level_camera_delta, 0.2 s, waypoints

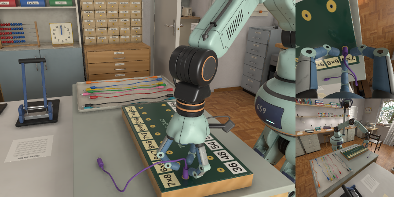R 89 372 489, -1 100 0, -49 0 -87, 28, tips 0 -22 132, 19 11 133, -18 11 133. Base. Camera 436, 0 37 93, 100 0 0

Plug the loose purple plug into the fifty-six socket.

R500499500499500501501i499500500m499500500 B500500500
